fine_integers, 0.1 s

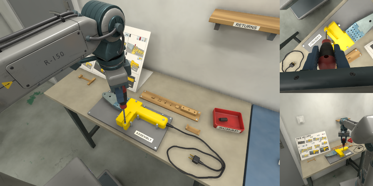R 373 75 216, 0 0 -100, 44 90 0, 31. Camera 192 -193 567, 49 46 -74, 67 -74 -3
37254,7453,21619,-7153,-30554,49,3092

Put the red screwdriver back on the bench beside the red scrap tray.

37539,7328,23512,-6888,-30622,187,2163
